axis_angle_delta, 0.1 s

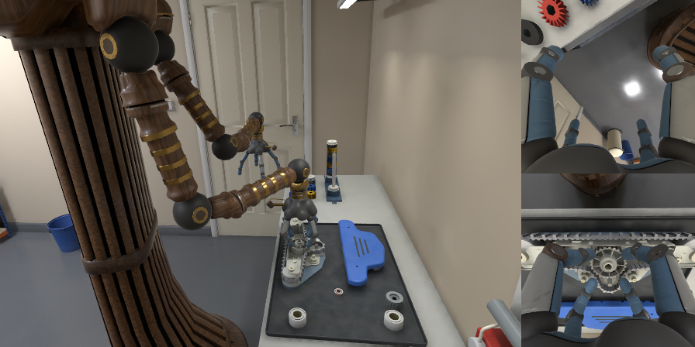R 534 -63 82, 0 0 -100, 89 46 0, 72, tips 0 -45 179, 46 0 179, 0 46 178, -46 0 179. L 481 552 144, 0 0 -100, 0 -100 0, 195, tips 0 110 179, 110 0 179, 0 -110 179, -110 0 179. Base. Camera 252 -1084 775, 13 92 -37, 98 -17 -6

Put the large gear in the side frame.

right position: 0.5 -0.8 2.3; rotation: -0.05 0.06 1.00 1.0; gripper: 7.2; thumb: 0.0 0.0 0.0; index: 0.0 0.0 0.0; middle: 0.0 0.0 0.0; ring: 0.0 0.0 0.0
left position: 0.0 0.0 0.0; rotation: 0.52 0.85 -0.02 0.1
base: 0.0 0.0 0.0
